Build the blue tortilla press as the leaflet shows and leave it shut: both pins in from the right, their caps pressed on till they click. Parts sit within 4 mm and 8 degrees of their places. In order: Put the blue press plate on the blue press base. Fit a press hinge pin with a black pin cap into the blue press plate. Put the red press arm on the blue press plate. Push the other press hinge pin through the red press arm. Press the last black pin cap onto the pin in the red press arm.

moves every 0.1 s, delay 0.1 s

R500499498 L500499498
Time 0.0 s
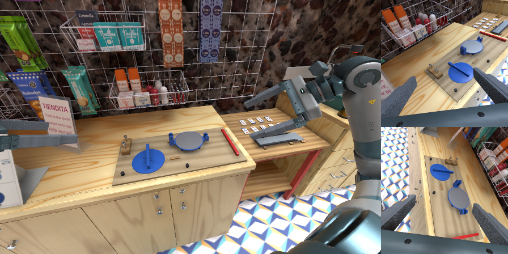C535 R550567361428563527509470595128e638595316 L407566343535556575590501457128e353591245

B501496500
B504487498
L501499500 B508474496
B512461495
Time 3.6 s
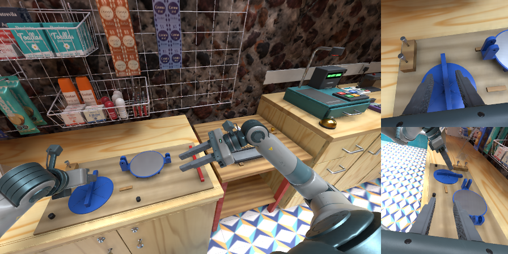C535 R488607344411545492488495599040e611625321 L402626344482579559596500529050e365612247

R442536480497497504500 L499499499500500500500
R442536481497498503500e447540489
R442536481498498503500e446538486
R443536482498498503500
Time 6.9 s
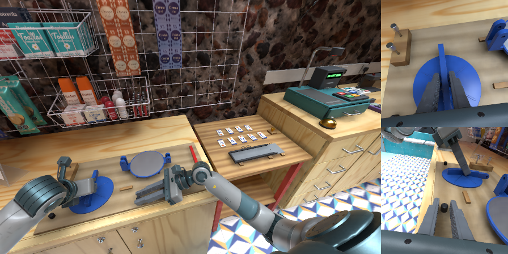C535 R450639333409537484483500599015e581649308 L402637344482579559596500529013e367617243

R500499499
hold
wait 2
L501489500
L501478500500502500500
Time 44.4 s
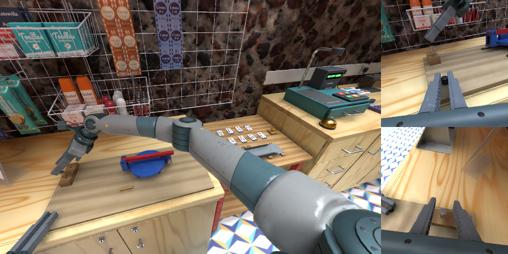C535 R368621354428565475468500595040e501577354 L381639320498514599600500502015e389637169

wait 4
R502498500
hold
hold
hold
R502505499500500501495
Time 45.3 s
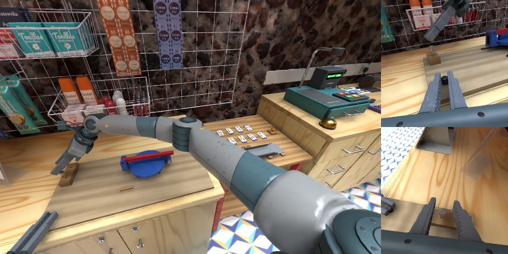C535 R368621354428565475468500595040e501577354 L380639320498514599600500502015e389637169

R502510499500501501491
R502515499
R502515499
R502513499
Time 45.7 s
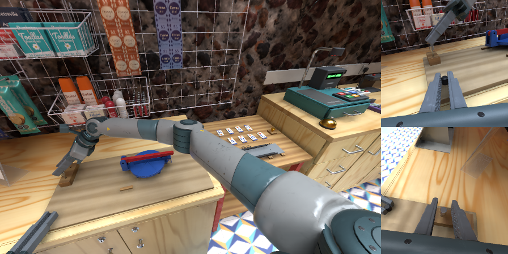C535 R368625354427564476469500595031e501580353 L380639320498514599600500502015e389637169

R501508499
hold
R502501500501500501497
hold
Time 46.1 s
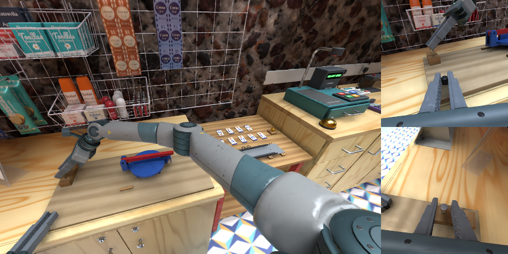C535 R368628354427564476469500595027e501581353 L380639320498514599600500502015e389637169

R502500500500500500497
hold
hold
R501498499
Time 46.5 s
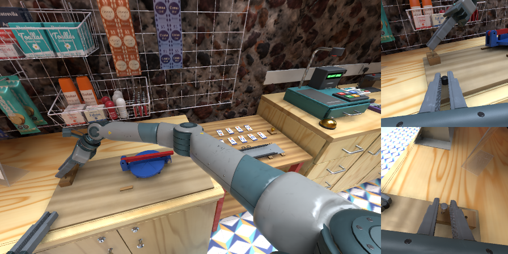C535 R368628354427564476469500595024e501581353 L380639320498514599600500502015e389637169

R502498499500500500476
hold
hold
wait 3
R501488499
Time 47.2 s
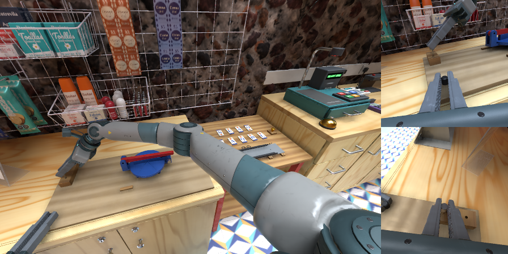C535 R368628354427564476469500595015e501581353 L380639320498514599600500502015e389637169

R501478499
R501470499501499501500
R503469500502498501500
R509476501506495502500
